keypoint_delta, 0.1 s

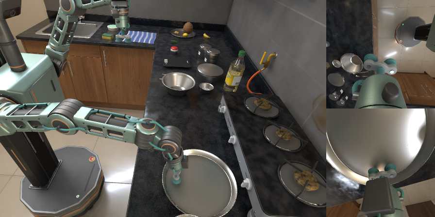R 96 642 385, 24 97 -4, -19 1 -98, 40. L -155 332 847, 6 99 -12, -95 10 29, 40. Camera 716, 4 64 76, 100 -6 0

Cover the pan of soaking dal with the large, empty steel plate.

R479462505508499498508498498 L499499501500501499500501499
